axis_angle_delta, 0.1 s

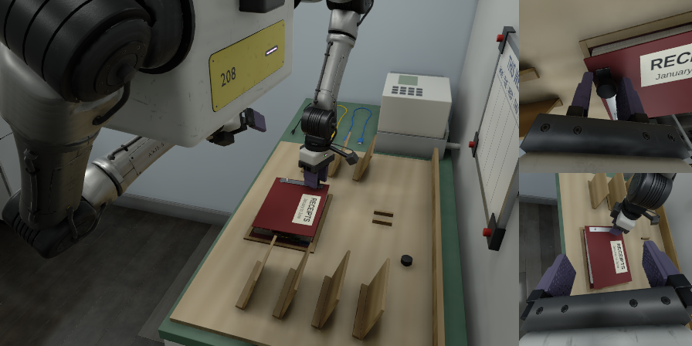R -92 275 285, 20 81 -55, 88 10 47, 94. L 28 461 77, 0 -1 -100, -27 -96 0, 35. Base. Camera 364 -507 721, -40 75 -52, 89 46 -2

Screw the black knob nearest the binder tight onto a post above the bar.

right position: 0.0 0.0 0.0
left position: 0.0 0.0 0.0; rotation: -0.01 0.02 1.00 27.0
base: 0.0 0.0 0.0
